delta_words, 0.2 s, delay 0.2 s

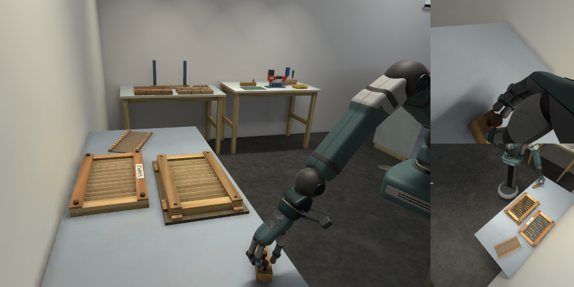R 160 562 587, 0 100 0, -92 0 -38, 26, tips 15 26 125, 24 67 125, 7 67 125. Base. Camera 617, 2 37 93, 100 -5 0

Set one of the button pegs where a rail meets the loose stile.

R right 0 tipaway 0 close 14t500508500i500493500m500493500 B500500500
